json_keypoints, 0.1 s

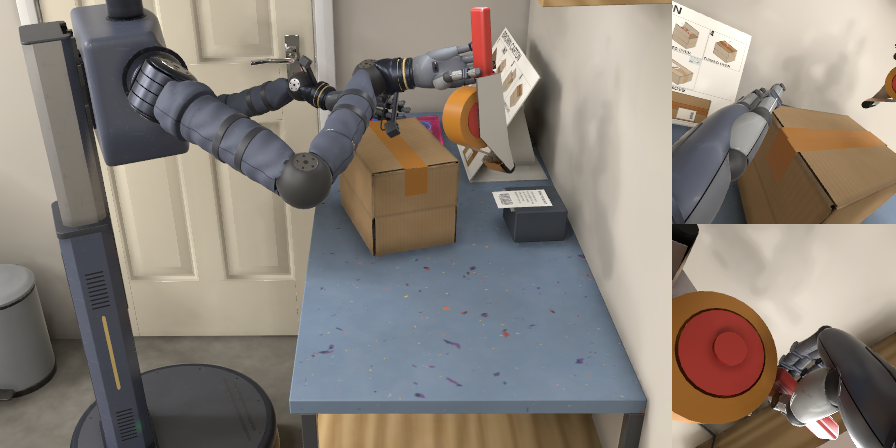R 610 -436 411, 27 -90 34, 96 23 -16, 16, tips 15 30 124, 21 62 125, 5 61 125, -12 59 122, -29 57 109. L 537 -57 182, -7 -91 -42, -96 17 -21, 29, tips 55 -104 74, 27 -144 97, 4 -153 102, -17 -140 103, -40 -123 85. Base. Camera -130 -1658 889, 30 82 -49, 93 -36 -4
{"right": {"points": [577.3, -328.0, 370.1, 592.4, -439.9, 414.3, 627.0, -431.8, 408.6], "thumb": [15.5, 30.3, 123.6], "index": [20.8, 61.8, 125.4], "middle": [4.5, 60.7, 125.4], "ring": [-12.0, 58.7, 121.8], "little": [-28.8, 56.9, 108.8]}, "left": {"points": [546.2, 51.7, 231.4, 513.6, -52.8, 176.4, 561.2, -61.3, 186.6], "thumb": [55.4, -104.1, 74.3], "index": [27.1, -143.7, 96.7], "middle": [4.5, -153.3, 102.0], "ring": [-17.1, -140.3, 103.2], "little": [-40.0, -122.6, 85.5]}, "base": [0.0, 0.0, 0.000]}

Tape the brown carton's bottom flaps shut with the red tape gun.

{"right": {"points": [592.6, -383.6, 359.5, 591.4, -497.7, 398.3, 612.2, -496.1, 398.0], "thumb": [6.4, 56.6, 112.4], "index": [20.1, 43.8, 118.1], "middle": [5.1, 53.7, 123.0], "ring": [-11.3, 52.2, 119.2], "little": [-30.3, 56.6, 108.8]}, "left": {"points": [567.4, 89.0, 164.3, 530.1, -25.0, 139.6, 578.2, -31.3, 144.2], "thumb": [55.4, -104.3, 74.5], "index": [26.9, -143.2, 97.2], "middle": [4.5, -152.7, 101.9], "ring": [-17.3, -145.1, 97.3], "little": [-40.0, -121.9, 85.5]}}
